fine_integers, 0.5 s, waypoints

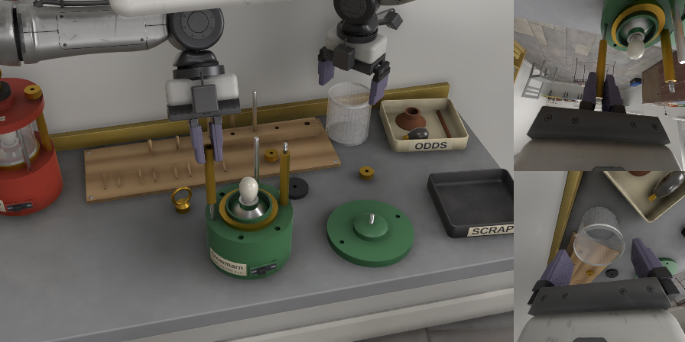R 418 -241 102, 0 0 -100, -76 -65 0, 94. L 165 56 198, -52 1 -85, -1 -100 -1, 13. Base. Camera -558 140 786, 74 -16 -65, -21 -98 0
41821,-24095,10228,-28534,13072,69,9400,16457,5565,19778,-30156,83,8512,1279,0,0,0

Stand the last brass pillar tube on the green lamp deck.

41851,-24120,10249,-28507,13060,57,9400,16535,5541,19176,-30216,93,8376,894,3,20,3
